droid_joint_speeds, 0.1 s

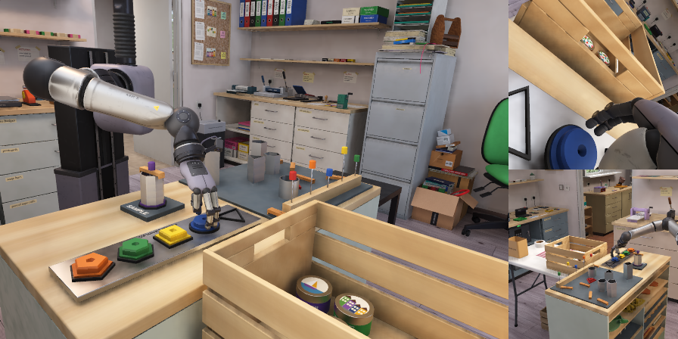R joints 124 72 42 97 -119 -61 78, 525 -406 37, 0 1 -100, 73 -69 -1, 56, tips 12 5 105, 20 73 105, 5 75 105, -8 34 54. Torso joints 735. Base. Camera 810 -1016 340, -28 92 -28, 95 30 5

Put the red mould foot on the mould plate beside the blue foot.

[0.03, -0.21, 0.13, 0.06, 0.13, -0.18, 0.09, 0.42, 0.000, 0.000, 0.000, 0.000, 0.000, 0.000, 0.000, -0.010, 0.000, 0.000, 0.000, 0.000, 0.002, 0.000, 0.000, 0.00]
